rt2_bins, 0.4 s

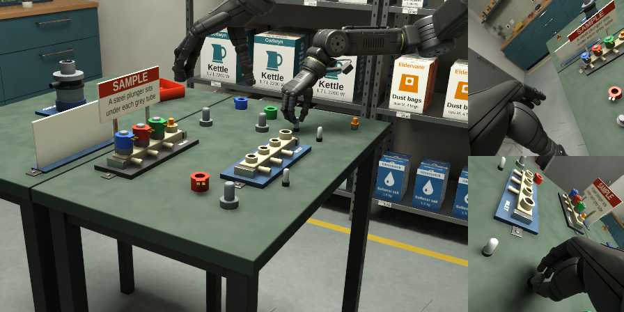R 475 -210 35, 0 0 -100, 68 73 0, 12, tips 13 27 104, 20 52 105, 5 52 105, -8 34 56, -18 33 50. L 505 332 260, 0 0 -100, -100 0 0, 81, tips 13 10 103, 18 -89 104, 3 -90 105, -11 -90 102, -24 -88 86. Base. Camera 262 1067 447, 26 -89 -37, -96 -29 2

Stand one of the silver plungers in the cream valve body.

0 128 128 127 128 128 128 239 128 135 126 127 124 127 128 123 127 128 128 127 128 128 127 128 128 128 128 128 128 0 128 128 128 128 128 128 128 128 128 128 128 128 128 128 128 128 128 128
